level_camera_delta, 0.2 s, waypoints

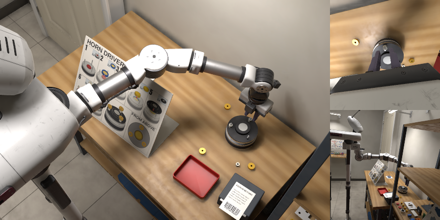R 303 1286 761, 0 100 0, 75 0 -67, 25. Base. Camera 2195, -1 85 52, 100 1 0

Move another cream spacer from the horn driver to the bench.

R501503500500500499500 B499500500
